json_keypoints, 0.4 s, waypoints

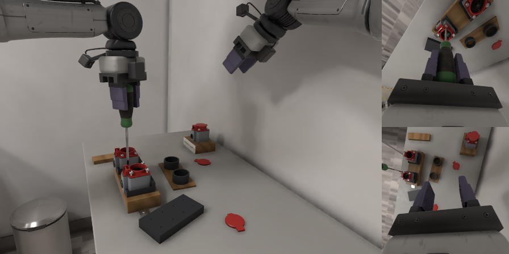R 293 -176 346, 29 60 -74, 91 -42 1, 50. L 112 44 254, -1 -4 -100, 99 -17 0, 29. Base. Camera -353 -271 372, 91 30 -30, 33 -94 4
{"right": {"points": [259.1, -248.2, 435.1, 261.7, -161.0, 345.6, 325.0, -190.6, 345.9]}, "left": {"points": [113.5, 49.5, 373.6, 136.3, 40.0, 253.6, 88.3, 48.2, 253.7]}, "base": [0.0, 0.0, 0.000]}

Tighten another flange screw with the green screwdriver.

{"right": {"points": [259.3, -248.1, 435.3, 262.0, -161.0, 345.7, 325.2, -190.5, 346.1]}, "left": {"points": [112.3, 48.9, 374.8, 123.4, 47.4, 254.9, 104.7, 40.3, 255.0]}, "base": [-0.1, -0.2, 0.000]}
